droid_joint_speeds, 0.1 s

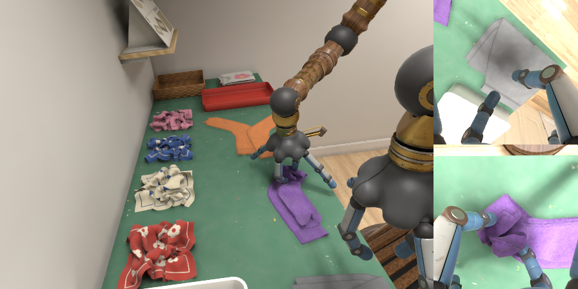R joints 44 32 -96 88 33 -95 4, 528 -110 29, -12 -12 -99, 69 71 -17, 46, tips 0 -33 179, 144 0 160, 0 32 178, -144 0 159. L joints 84 50 -101 119 50 -101 29, 517 361 229, 0 0 -100, -99 10 0, 35, tips 0 28 179, 146 0 157, 0 -27 178, -143 0 160. Torso joints 559. Base. Camera 768 649 644, -1 -85 -52, -99 7 -10

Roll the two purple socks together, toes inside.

[0.46, -0.08, -0.26, 0.26, -0.13, 0.30, -0.10, 0.77, 0.000, 0.000, 0.000, 0.000, 0.000, 0.000, 0.000, 0.000, 0.000, 0.000, 0.000, 0.000, 0.00, 0.00, 0.01, 0.00, 0.00, 0.00, 0.00, 0.82, 0.000, 0.000, 0.000, 0.000, 0.000, 0.000, 0.000, 0.000, 0.000, 0.000, 0.000, 0.000, -0.002, 0.000, 0.000, 0.00]
